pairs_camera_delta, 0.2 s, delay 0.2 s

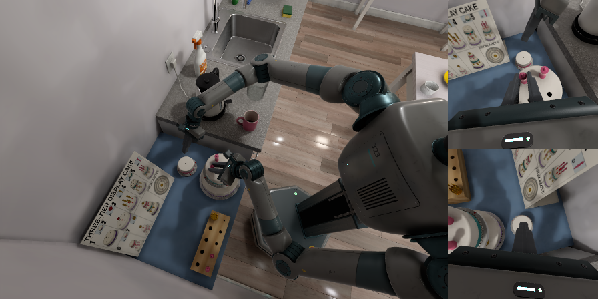R -194 3 1083, -30 68 67, -77 -59 25, 0. L -52 82 1002, -58 2 81, 49 -79 37, 18. Base. Camera 1196, 2 -42 -91

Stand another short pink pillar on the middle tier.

R: position x=+0 y=+0 z=+0 grip=+1 | L: position x=+0 y=-1 z=+0 grip=+21 | base forward=+0 left=+0 turn_left=+0.0
